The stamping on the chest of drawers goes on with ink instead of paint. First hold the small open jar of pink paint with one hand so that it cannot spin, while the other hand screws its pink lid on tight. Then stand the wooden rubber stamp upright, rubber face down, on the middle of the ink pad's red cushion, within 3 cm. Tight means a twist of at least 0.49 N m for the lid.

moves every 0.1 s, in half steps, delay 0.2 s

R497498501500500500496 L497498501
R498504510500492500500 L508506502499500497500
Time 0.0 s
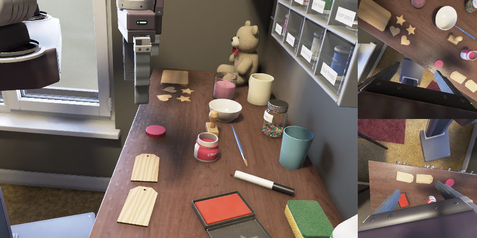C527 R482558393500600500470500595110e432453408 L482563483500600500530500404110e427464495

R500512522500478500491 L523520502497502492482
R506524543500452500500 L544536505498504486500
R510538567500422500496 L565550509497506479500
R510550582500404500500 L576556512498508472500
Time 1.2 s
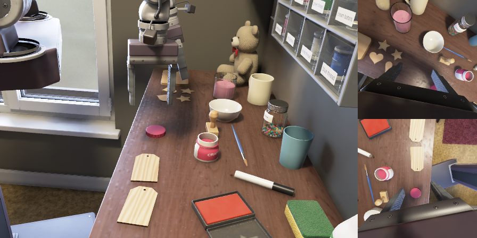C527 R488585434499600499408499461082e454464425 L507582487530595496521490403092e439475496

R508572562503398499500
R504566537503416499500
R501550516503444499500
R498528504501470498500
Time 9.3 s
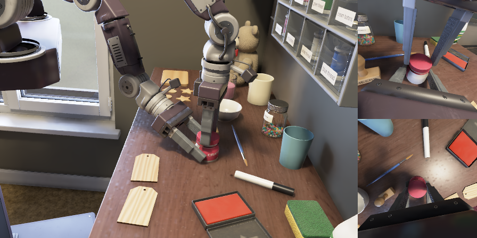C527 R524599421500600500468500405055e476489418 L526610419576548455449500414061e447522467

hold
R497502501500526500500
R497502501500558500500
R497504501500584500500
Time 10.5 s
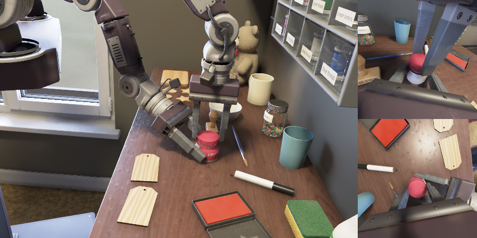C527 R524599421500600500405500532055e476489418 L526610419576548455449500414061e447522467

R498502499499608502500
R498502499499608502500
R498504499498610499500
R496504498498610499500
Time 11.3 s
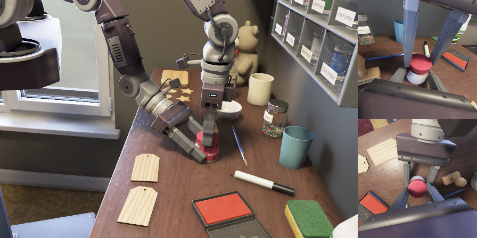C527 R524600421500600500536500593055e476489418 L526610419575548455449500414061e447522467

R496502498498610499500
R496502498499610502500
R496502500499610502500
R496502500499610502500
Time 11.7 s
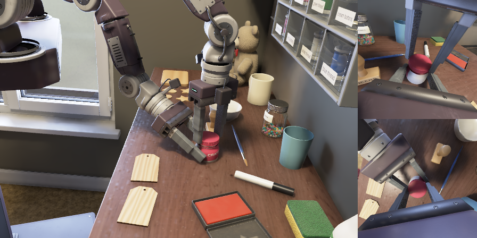C527 R524600421500600500592500539055e476489418 L526610419575548455449500414061e447522467

R496502500499606502500
R496502500499584502500
R496502500500556500500
R496502500500530500500
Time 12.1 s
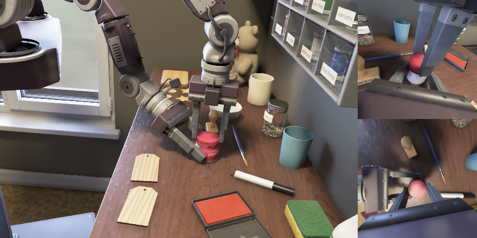C527 R524600421500600500595500468055e476489418 L526610419575548455448500414061e447522467

hold
hold
R497502501500514500519 L502498505498488499528
hold
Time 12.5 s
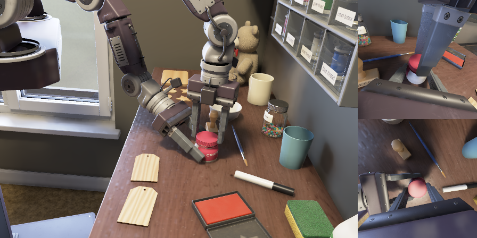C527 R524600420500600500592500462055e476489418 L526610419573548451444500417061e448522468

L501496503
hold
R497494501 L496496503
R497484501 L481492513503498504500
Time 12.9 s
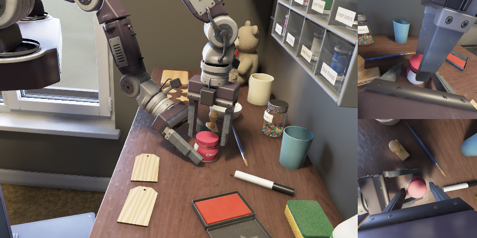C527 R524601420500600500590500457074e476489418 L526610419575547454448499415089e447522467

R497470501500496500500 L462484524504498506500
R496454503500474500500 L450460531506498510500
R497444505500448500500 L442438534509500513500
R502448519500422500500 L436428536512500521500
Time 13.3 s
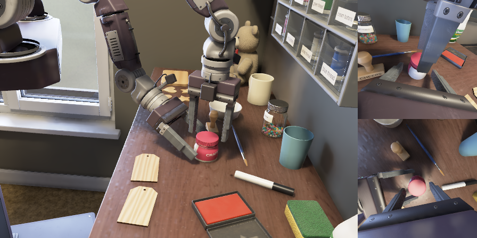C527 R524595420500600500593500464074e474486418 L520606423573552456449500414089e446513467

R506460534500402500496 L437430539516500527500
R509474546500392500500 L449442533515500525500
R511488552500390500500 L463458522511502519500
R510498553500392500500 L479476512506502510500
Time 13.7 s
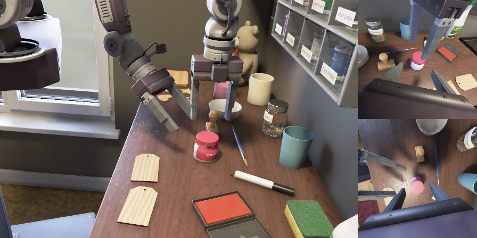C527 R525586427500600500595500530070e472482421 L507592431564567462449499414089e440489471

R510504553502392501492 L493490506503500504500
R510506553502390501500
R509506555500390500500
R509506555501392498500
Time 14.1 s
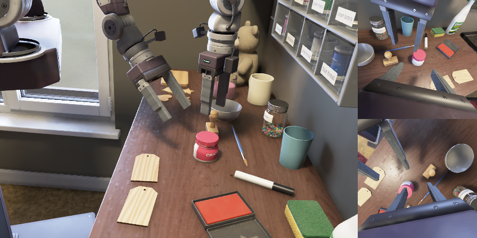C527 R528587438499600500543500590062e474487427 L505589432560571464449500414089e438484472

R508506553500394500500
R507504545500410500500
R505502536502432501500
R502500519503462499500
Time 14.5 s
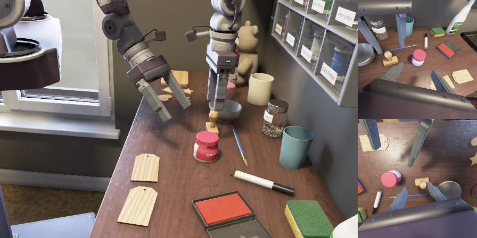C527 R530588449499600499470501595062e475492433 L505589432560571464449500414089e438484472

R499500506
hold
hold
R497512501
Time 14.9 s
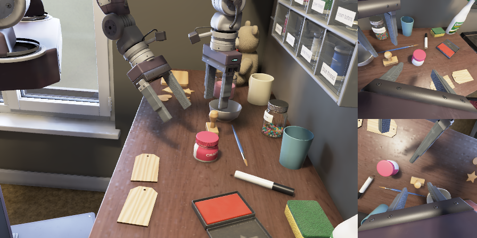C527 R531589451500600500454500589062e475494434 L505589432560571464449500414089e438484472

R497528501
R497546501498502499500
R500556500
R499548502
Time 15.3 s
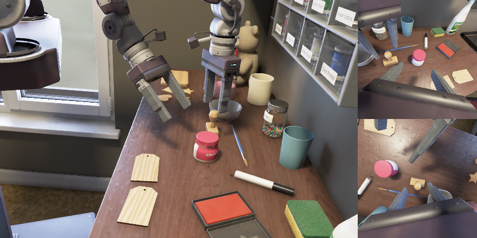C527 R531595451500600500455500589062e477497434 L505589432560571464449500414089e438484472

R497530501500500500460
R497512501501500498460
R497502501501500498460
R497498501500500500471
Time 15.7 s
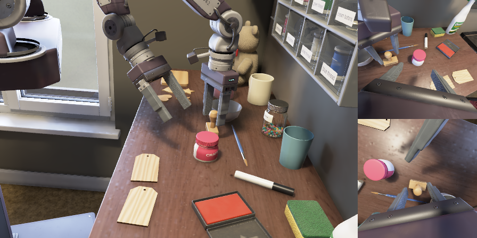C527 R531603451500600500455500589029e478502435 L505589432560571464449500414089e438484472

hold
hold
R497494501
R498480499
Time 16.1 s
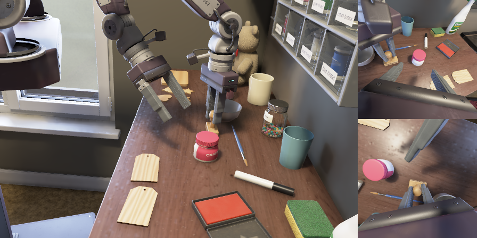C527 R531603451500600500455500589025e478502435 L505589432560571464449500414089e438484472

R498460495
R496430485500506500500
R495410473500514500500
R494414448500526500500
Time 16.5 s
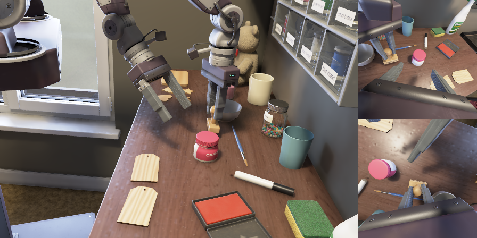C527 R531594450500600500456500590027e477496433 L505589432560571464449500414089e438484472

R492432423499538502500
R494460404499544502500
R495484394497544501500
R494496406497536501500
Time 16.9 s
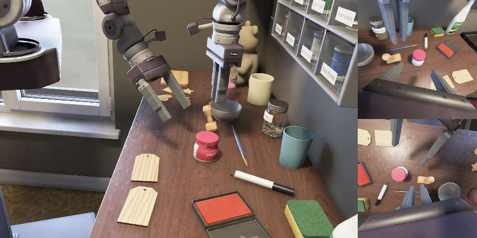C527 R530580435500600501480500598000e473485424 L505589432560571464449500414089e438484472

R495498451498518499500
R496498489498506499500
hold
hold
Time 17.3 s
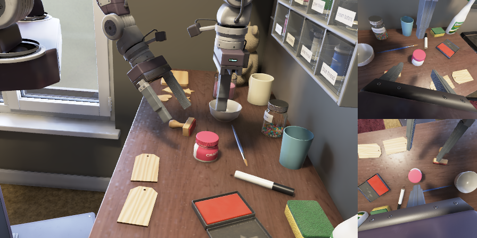C527 R530580422500600500497500600000e473483418 L505589432560571464449500414089e438484472

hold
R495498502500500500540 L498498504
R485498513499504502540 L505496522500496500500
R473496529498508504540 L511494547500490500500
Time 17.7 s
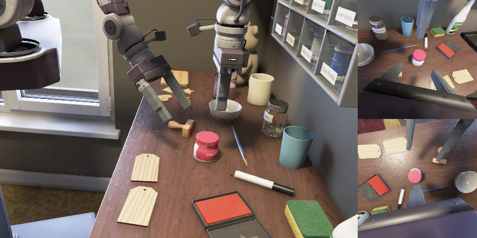C527 R530580422500600500497500600006e473482418 L505589432560571464449500414089e438484472

R458496542497510505513 L517494577500484500500
R445498551498514508500 L520492598500480500500
R437500554498516508500 L517490608500478500500
R434504555497518507500 L513490608500476500500
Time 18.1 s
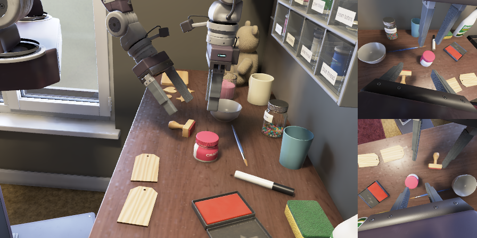C527 R522580430496600498505502600050e470479423 L509588447564571470458499409089e440482479

R433508552495518506500 L507492607501476498500
R434510551496518505500 L503490610501476498500
R439516553498518499500 L498490612500476500500
R452520555499520493500 L492490609500476500500
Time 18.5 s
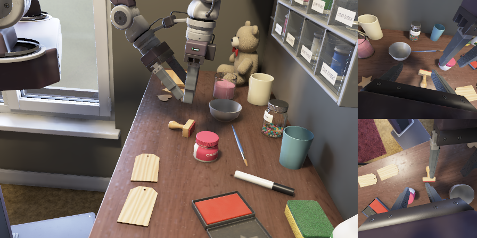C527 R508582441492600496518506598050e465475430 L511586470568571481474499403089e441479489

R468528553501520489500 L486492609501474498500
R484536548504516486500 L483492605501474498500
R502546534506510487500 L484492585502480501500
R512552517505504489500 L485494559502486501500
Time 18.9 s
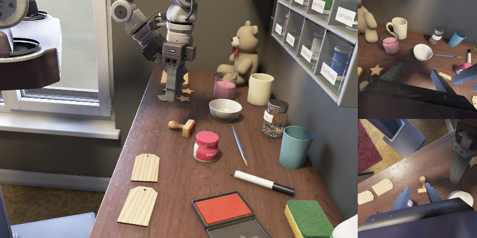C527 R501588453499600497532504595050e461474436 L508585494571570493492499400089e440476500

R509550504 L493496530
R500540500 L498498510500496500500
R496522498
hold
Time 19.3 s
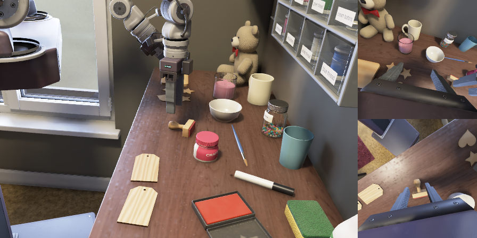C527 R502599455503600499534500594050e465480439 L507584502571571498498499400089e439475503

hold
hold
L498498499
hold
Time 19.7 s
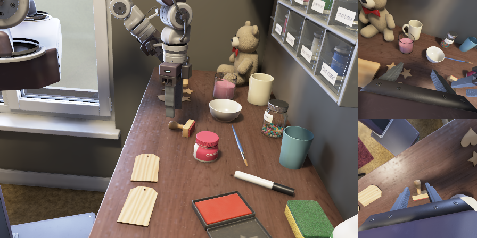C527 R502600455503600499534500594050e465480439 L507584502571571498498499400089e439475503

hold
L497498496
R498498499
hold
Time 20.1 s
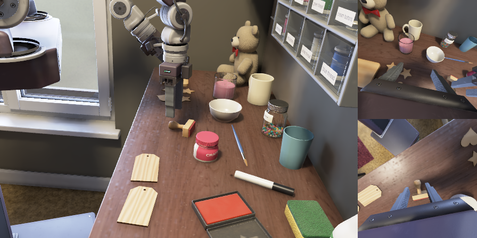C527 R502600455503600499534500594050e465480439 L507584502571571498498499400089e439475503

hold
R500512500500500500495
R500526500500500500487
R498544499
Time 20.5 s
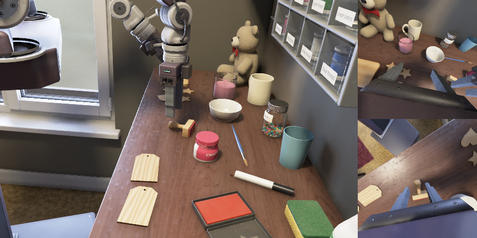C527 R502601455503600499533500594045e466481439 L507584501571571498498499400089e439475503

R498552499
R500544500
R500526500501500498463
R498510499
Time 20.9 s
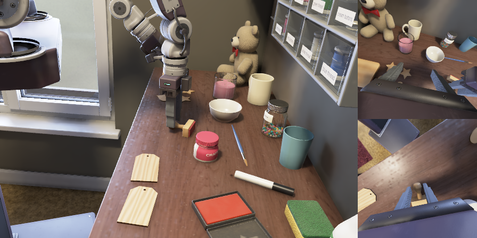C527 R503611455503600499534500594037e470488441 L507584501571571498498499400089e439475503

hold
R497506501
R497502501
R501482503
